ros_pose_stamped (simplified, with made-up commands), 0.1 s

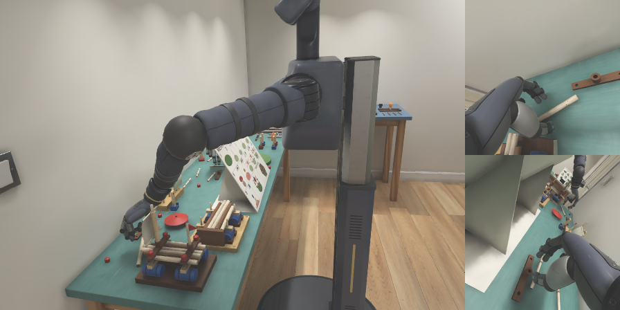R 487 -329 76, -2 18 -98, -6 98 18, 28, tips 15 25 125, 24 68 125, 7 68 125, -10 40 66, -21 39 60. L 562 302 63, 0 0 -100, -92 -40 0, 45, tips 15 -17 125, 24 -77 125, 7 -76 125, -10 -40 66, -22 -39 60. Base. Camera 31 1064 620, 25 -91 -33, -97 -24 -7
right_pose: {position: {x: 0.4870, y: -0.3286, z: 0.0760}, orientation: {x: 0.032, y: -0.995, z: -0.091, w: 0.005}}
right_gripper: {position: 0.0277}
right_thumb: {thumb_x: 0.0153, thumb_y: 0.0254, thumb_z: 0.1246}
right_index: {index_x: 0.0240, index_y: 0.0680, index_z: 0.1252}
right_middle: {middle_x: 0.0065, middle_y: 0.0681, middle_z: 0.1251}
right_ring: {ring_x: -0.0100, ring_y: 0.0400, ring_z: 0.0660}
right_little: {little_x: -0.0210, little_y: 0.0392, little_z: 0.0596}
left_pose: {position: {x: 0.5618, y: 0.3022, z: 0.0625}, orientation: {x: -0.835, y: 0.550, z: 0.001, w: 0.001}}
left_gripper: {position: 0.0448}
left_thumb: {thumb_x: 0.0146, thumb_y: -0.0170, thumb_z: 0.1246}
left_index: {index_x: 0.0238, index_y: -0.0771, index_z: 0.1254}
left_middle: {middle_x: 0.0067, middle_y: -0.0764, middle_z: 0.1251}
left_ring: {ring_x: -0.0100, ring_y: -0.0404, ring_z: 0.0663}
left_little: {little_x: -0.0216, little_y: -0.0388, little_z: 0.0597}
base: {forward: 0.0000, left: 0.0000, turn_left: 0.000}

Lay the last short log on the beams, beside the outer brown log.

right_pose: {position: {x: 0.4871, y: -0.3287, z: 0.0755}, orientation: {x: 0.032, y: -0.995, z: -0.091, w: 0.005}}
right_thumb: {thumb_x: 0.0154, thumb_y: 0.0251, thumb_z: 0.1247}
right_index: {index_x: 0.0240, index_y: 0.0678, index_z: 0.1252}
right_ring: {ring_x: -0.0100, ring_y: 0.0401, ring_z: 0.0655}
right_little: {little_x: -0.0207, little_y: 0.0392, little_z: 0.0596}
left_pose: {position: {x: 0.5619, y: 0.3022, z: 0.0424}, orientation: {x: -0.834, y: 0.552, z: 0.001, w: 0.001}}
left_gripper: {position: 0.0453}
left_thumb: {thumb_x: 0.0147, thumb_y: -0.0174, thumb_z: 0.1246}
left_index: {index_x: 0.0238, index_y: -0.0769, index_z: 0.1254}
left_middle: {middle_x: 0.0066, middle_y: -0.0764, middle_z: 0.1251}
left_ring: {ring_x: -0.0101, ring_y: -0.0397, ring_z: 0.0659}
left_little: {little_x: -0.0214, little_y: -0.0388, little_z: 0.0597}
